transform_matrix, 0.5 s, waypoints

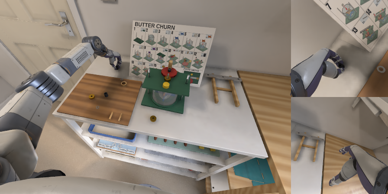R 530 -412 232, 0 0 -100, 89 -46 0, 96, tips 15 -13 123, 24 106 124, 6 106 125, -10 40 66, -21 39 60. L 744 338 18, 0 0 -100, -92 40 0, 9, tips 16 -36 124, 23 -61 125, 6 -59 125, -10 -40 59, -21 -40 53. Base. Head 12 51. Camera 125 16 532, 62 13 -77, 21 -98 0
right matrix: 0.456 0.890 0.003 0.530 0.890 -0.456 -0.002 -0.412 -0.001 0.004 -1.000 0.232; gripper: 0.096; thumb: 0.015 -0.013 0.123; index: 0.024 0.106 0.124; middle: 0.006 0.106 0.125; ring: -0.010 0.040 0.066; little: -0.021 0.039 0.060
left matrix: -0.402 -0.916 -0.001 0.744 -0.916 0.402 0.004 0.338 -0.003 0.003 -1.000 0.018; gripper: 0.009; thumb: 0.016 -0.036 0.124; index: 0.023 -0.061 0.125; middle: 0.006 -0.059 0.125; ring: -0.010 -0.040 0.059; little: -0.021 -0.040 0.053
base: 0.000 0.000 0.000
head: 0.208 0.882

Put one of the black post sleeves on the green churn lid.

right matrix: 0.456 0.890 0.003 0.529 0.890 -0.456 -0.002 -0.412 -0.001 0.004 -1.000 0.232; thumb: 0.015 -0.012 0.123; index: 0.024 0.105 0.124; ring: -0.010 0.040 0.065
left matrix: -0.402 -0.916 -0.001 0.742 -0.916 0.402 0.004 0.335 -0.003 0.002 -1.000 0.032; gripper: 0.000; thumb: 0.016 -0.043 0.122; index: 0.023 -0.058 0.124; middle: 0.006 -0.055 0.123; ring: -0.011 -0.042 0.057; little: -0.021 -0.041 0.051
